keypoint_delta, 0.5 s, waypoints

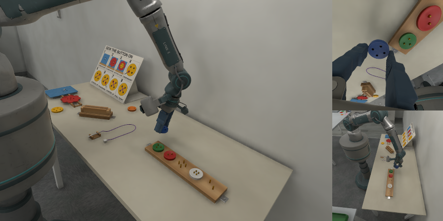R 9 479 740, -25 97 1, -45 -11 -89, 48. Base. Camera 552, 4 46 89, 100 -9 0

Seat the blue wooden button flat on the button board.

R554497342492499488508500498 B500500500
